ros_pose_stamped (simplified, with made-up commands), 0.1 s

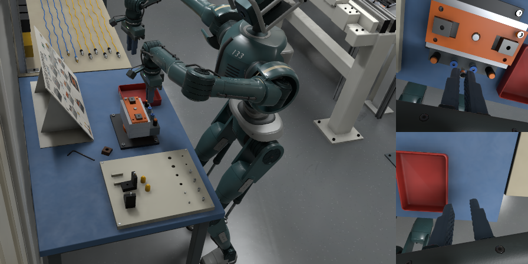R 392 -341 164, 1 0 -100, 29 -96 0, 24. L 398 -34 140, -1 0 -100, 6 -100 0, 9. Base. Camera 821 1250 1155, -34 -68 -65, -93 34 13
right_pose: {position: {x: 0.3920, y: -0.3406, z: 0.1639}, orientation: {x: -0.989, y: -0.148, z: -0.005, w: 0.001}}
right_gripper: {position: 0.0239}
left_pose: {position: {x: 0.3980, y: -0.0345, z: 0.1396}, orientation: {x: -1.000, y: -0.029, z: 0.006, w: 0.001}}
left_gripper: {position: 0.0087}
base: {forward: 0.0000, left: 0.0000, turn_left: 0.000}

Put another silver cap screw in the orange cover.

right_pose: {position: {x: 0.3922, y: -0.3407, z: 0.1635}, orientation: {x: -0.989, y: -0.148, z: -0.005, w: 0.002}}
left_pose: {position: {x: 0.4173, y: -0.0819, z: 0.1416}, orientation: {x: -1.000, y: -0.012, z: 0.003, w: -0.002}}
left_gripper: {position: 0.0000}
base: {forward: -0.0001, left: 0.0000, turn_left: 0.000}
